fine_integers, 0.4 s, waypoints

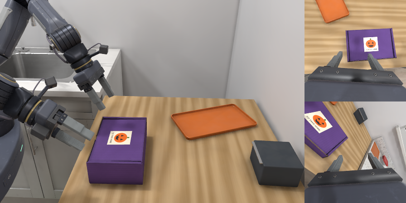R 424 -193 188, 80 -23 -55, 36 -56 75, 80. L 479 48 168, 45 -16 -88, -34 -94 0, 80. Base. Camera 504 -752 596, 14 86 -48, 99 -16 0
42429,-19251,18796,21325,9522,9619,7991,47938,4840,16801,29171,-5033,7492,7977,0,0,0

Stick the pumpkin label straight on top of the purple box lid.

42443,-19247,18724,21301,9509,9622,7991,47604,6000,17428,28822,-5261,8225,7977,-9,1,0
